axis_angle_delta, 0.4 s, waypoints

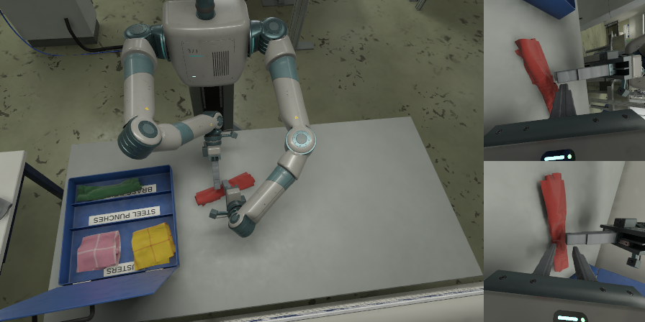R 515 -12 925, 74 0 -67, 67 1 74, 42. L 519 21 935, -81 -15 -56, -57 0 82, 0. Base. Camera 980 -5 2045, -45 8 -89, 11 99 4

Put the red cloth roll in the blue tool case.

right position: 0.0 -0.4 0.8; rotation: -0.08 1.00 0.00 1.6; gripper: 3.7
left position: 0.3 0.6 0.6; rotation: 0.15 -0.99 0.00 2.0; gripper: 1.1
base: 0.0 0.0 0.0
